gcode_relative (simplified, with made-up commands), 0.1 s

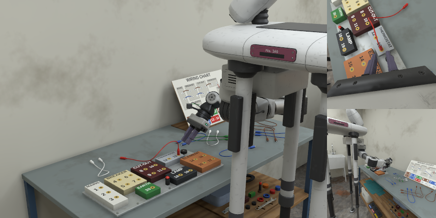R 604 -112 97, 17 64 -75, 97 -25 0, 26. Base. Camera -571 1093 772, 71 -64 -30, -68 -74 -2

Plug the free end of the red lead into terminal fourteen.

G91 G1 X8.3 Y5.1 Z5.1 A-3.6 B0.3 C5.4 S26.0
